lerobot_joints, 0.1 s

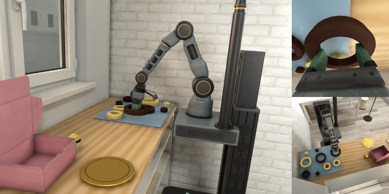R joints -5 17 130 -1 26 3, 422 32 94, 13 0 -99, -5 100 0, 76. Torso joints 491. Base. Camera 85 1306 475, 21 -95 -23, -97 -23 5
{"j1.pos": -5.3, "j2.pos": 17.1, "j3.pos": 130.0, "j4.pos": -1.1, "j5.pos": 25.6, "j6.pos": 3.3, "grip.pos": 81, "t1.pos": 490.6, "forward.pos": 0.0, "left.pos": 0.0, "turn_left.pos": 0.0}

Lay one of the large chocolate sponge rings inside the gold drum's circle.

{"j1.pos": -14.3, "j2.pos": 16.4, "j3.pos": 129.5, "j4.pos": -1.5, "j5.pos": 26.5, "j6.pos": 6.2, "grip.pos": 82, "t1.pos": 490.6, "forward.pos": 0.0, "left.pos": 0.0, "turn_left.pos": 0.0}
